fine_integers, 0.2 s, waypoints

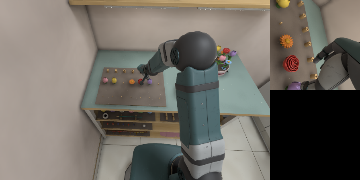R 611 199 104, 23 -23 -95, 73 68 2, 33, tips 15 14 124, 15 80 125, 7 44 74. Camera 11 183 790, 56 8 -82, 14 -99 0
61060,19937,10358,11322,25933,-1670,3310,1493,1367,12415,1525,8001,12507,670,4353,7385

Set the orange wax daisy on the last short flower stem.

60488,24798,9373,9403,26133,-1690,3343,1508,1338,12415,1527,8022,12508,671,4355,7397
